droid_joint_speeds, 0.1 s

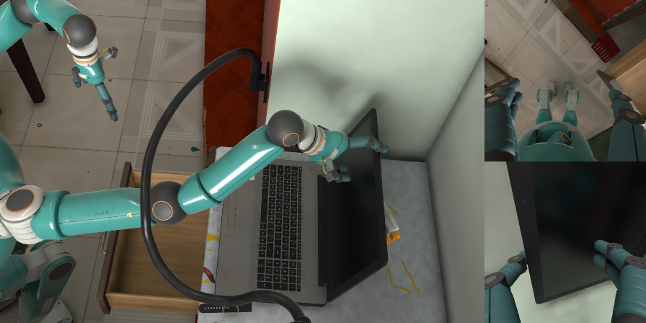R joints 131 76 -31 38 -143 78 13, 742 -647 974, 65 -45 -62, -51 34 -79, 93, tips 0 -60 145, 12 51 147, -12 51 146. L joints 144 37 -57 95 -71 112 7, 438 -38 857, 0 0 -100, 0 -100 0, 126, tips 0 75 145, 12 -74 147, -12 -74 147. Torso joints 166. Camera 44 -980 2032, 39 39 -83, 75 -66 4

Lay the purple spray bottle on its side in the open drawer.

[0.00, 0.00, 0.00, -0.03, 0.00, -0.02, -0.01, 0.40, 0.000, 0.023, 0.000, 0.000, 0.000, 0.000, 0.000, 0.000, 0.000, 0.00, -0.01, -0.01, -0.02, 0.00, 0.00, 0.00, 0.00, 0.000, 0.000, 0.000, 0.000, 0.000, 0.000, 0.000, 0.000, 0.000, 0.000]
